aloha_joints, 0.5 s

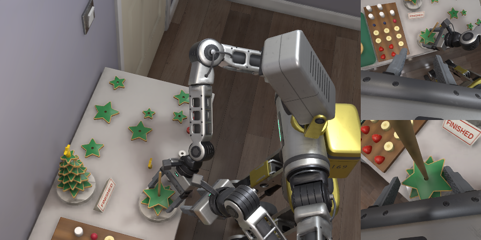R joints 110 0 -121 103 -127 46 93, 453 121 81, 55 38 -75, 56 -83 0, 91. L joints 151 75 -109 115 -60 84 4, 375 258 358, 43 -38 -82, -66 -75 0, 55. Torso joints 404. Base. Camera 483 806 1564, -5 -55 -84, -100 0 6
[2.638, 1.302, -1.902, 2.003, -1.039, 1.464, 0.076, 0.50, 1.919, -0.009, -2.105, 1.796, -2.214, 0.801, 1.629, 0.83, 0.404, 0.000, 0.000, 0.000]

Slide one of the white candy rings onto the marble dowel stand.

[2.639, 1.302, -1.902, 2.003, -1.039, 1.464, 0.077, 0.50, 1.954, 0.009, -2.082, 1.823, -2.172, 0.812, 1.609, 0.91, 0.404, 0.000, 0.000, 0.000]
